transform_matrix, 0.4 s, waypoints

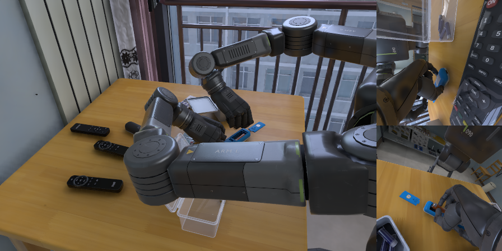R 443 -43 45, -7 -14 -99, -100 7 6, 0, tips 17 35 106, 19 56 108, 7 44 67, -10 41 60, -21 41 54. L 452 48 17, -6 -65 -76, 100 -9 0, 13, tips 12 -33 122, 14 -78 123, 7 -45 63, -10 -43 56, -22 -42 51. Base. Camera 51 587 573, 57 -59 -58, -74 -67 -5
right matrix: -0.063 -0.996 -0.066 0.443 -0.988 0.071 -0.136 -0.043 0.140 0.057 -0.988 0.045; gripper: 0.000; thumb: 0.017 0.035 0.106; index: 0.019 0.056 0.108; middle: 0.007 0.044 0.067; ring: -0.010 0.041 0.060; little: -0.021 0.041 0.054
left matrix: 0.066 0.996 -0.062 0.452 0.758 -0.091 -0.645 0.048 -0.648 -0.004 -0.761 0.017; gripper: 0.013; thumb: 0.012 -0.033 0.122; index: 0.014 -0.078 0.123; middle: 0.007 -0.045 0.063; ring: -0.010 -0.043 0.056; little: -0.022 -0.042 0.051
base: 0.000 0.000 0.000

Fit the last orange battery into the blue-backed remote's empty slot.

right matrix: -0.076 -0.995 -0.068 0.439 -0.987 0.084 -0.136 -0.044 0.141 0.057 -0.988 0.022; thumb: 0.017 0.038 0.105; index: 0.020 0.052 0.105; ring: -0.011 0.041 0.059
left matrix: 0.068 0.996 -0.062 0.450 0.761 -0.092 -0.642 0.047 -0.645 -0.004 -0.764 0.011; gripper: 0.000; thumb: 0.022 -0.077 0.096; index: 0.025 -0.021 0.096; middle: 0.007 -0.045 0.064; little: -0.021 -0.041 0.051
